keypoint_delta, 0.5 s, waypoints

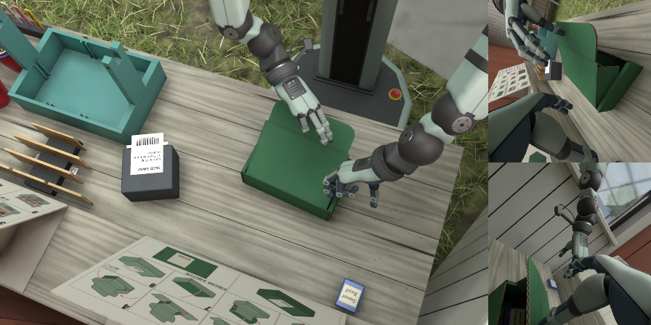R 48 923 431, 23 88 -42, 42 -48 -77, 81, tips 13 -10 103, 20 89 104, 5 90 106, -8 34 55. L 115 941 289, -6 90 -44, 93 -12 -36, 71, tips 13 3 105, 20 -80 106, 6 -81 105, -8 -34 55. Base. Camera 1111, -10 93 36, 99 10 0

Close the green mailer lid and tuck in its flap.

R500506506500500499500499499t500497499i500500500m500500500r500500500 L370518462560511578547528558t500500500i500500500m500499500r500500500 B499500500
